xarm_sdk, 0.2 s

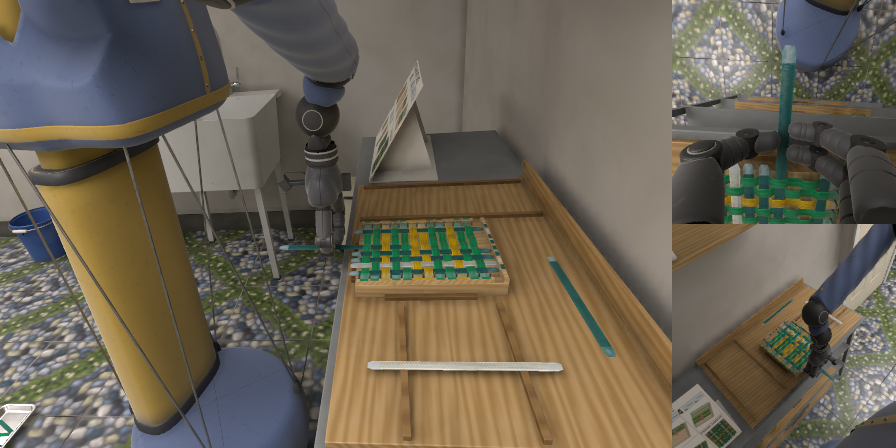R 482 -74 45, -1 0 -100, -25 97 0, 7, tips 0 -16 159, 15 14 160, -15 14 160. Base. Camera 797 -789 499, -34 82 -46, 94 34 -9
arm.set_servo_cartesian([481.7, -74.5, 44.8, 180.0, -0.3, -165.6])
arm.set_gripper_position(41)
arm.move_thumb(0.0, -15.8, 158.8)
arm.move_index(15.2, 14.1, 159.8)
arm.move_middle(-15.2, 14.0, 160.0)
base.move(0.0, 0.0, 0.0)

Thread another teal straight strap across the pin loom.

arm.set_servo_cartesian([501.8, -69.1, 45.6, 180.0, 0.1, -165.6])
arm.set_gripper_position(0)
arm.move_thumb(0.0, -11.7, 156.5)
arm.move_index(15.2, 11.3, 158.6)
arm.move_middle(-15.2, 10.0, 157.6)
base.move(0.1, 0.0, 0.0)
